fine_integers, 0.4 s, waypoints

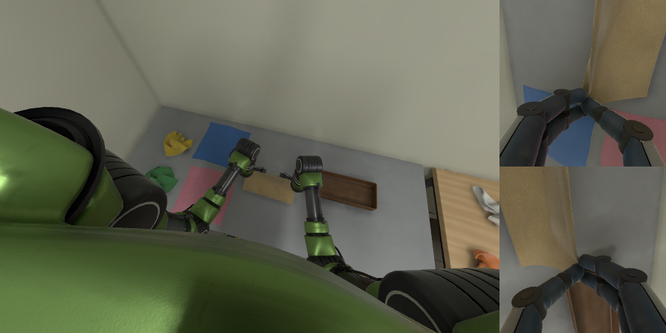R 446 -101 951, 42 0 -91, 91 0 42, 0, tips 0 -7 146, 12 5 147, -12 5 147. L 442 129 951, 42 0 -91, -91 0 -42, 0, tips 0 7 146, 12 -4 146, -12 -4 147. Base. Head 18 66. Camera 90 18 1784, 39 13 -91, 30 -95 0
44555,-10061,95150,19824,19847,4322,0,0,-715,14561,1151,452,14698,-1152,455,14738,44234,12862,95144,-19848,19803,-4436,0,0,660,14554,1151,-444,14629,-1152,-417,14730,0,0,0,3098,11454

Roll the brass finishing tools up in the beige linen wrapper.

48260,-10101,92890,20252,20259,3717,0,0,234,14161,1152,-344,14356,-1152,-384,14379,47968,12874,92882,-20316,20287,-3742,0,0,-210,14183,1152,149,14356,-1151,358,14320,12,0,1,3098,11454
